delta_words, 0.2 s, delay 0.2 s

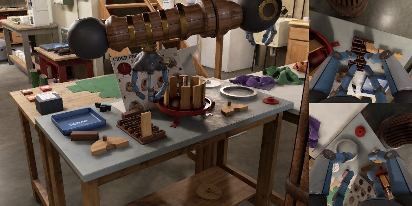R 524 278 1616, 0 100 0, -78 0 -63, 70, tips 0 -45 179, 44 0 179, 0 44 179, -44 0 179. L -23 419 1209, 0 100 0, 6 0 -100, 37, tips 0 28 178, 29 0 179, 0 -28 179, -29 0 179. Camera 605, 0 35 94, 100 1 0

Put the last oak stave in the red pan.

R left 1 near 1 tipaway 0 open 1t500500500i500500501m500500501r500500501 L left 17 down 33 near 44 cw 14 close 1t500500500i500500500m500500500r501500500
